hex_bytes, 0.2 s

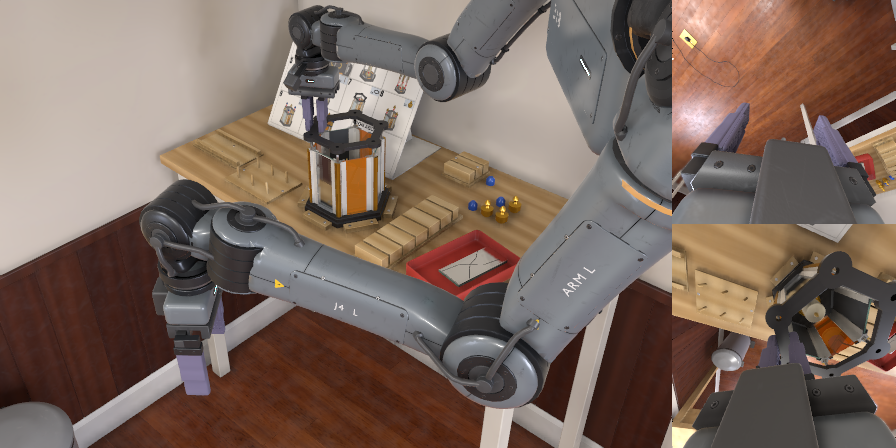R -61 726 1367, 0 100 0, 97 0 -25, 17. L -182 671 658, 0 100 0, 5 0 100, 94. Base. Camera 917, -2 58 81, 100 3 0

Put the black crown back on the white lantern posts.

8007FE80E800800800FFF800800800800800800000800800800
